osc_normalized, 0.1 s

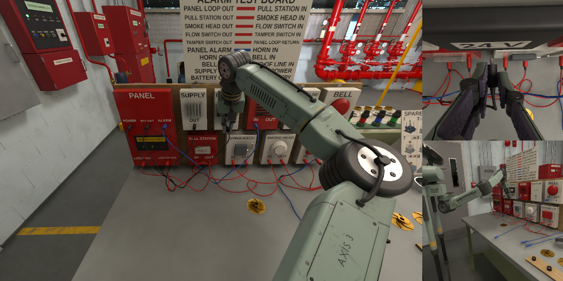R 833 101 263, 36 9 -93, 23 -97 0, 13. Base. Camera 243 21 567, 82 20 -53, 24 -97 0

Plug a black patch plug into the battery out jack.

[0.022, 0.009, 0.002, 0.000, 0.000, 0.000, 1.00, 0.000, 0.000, 0.000]
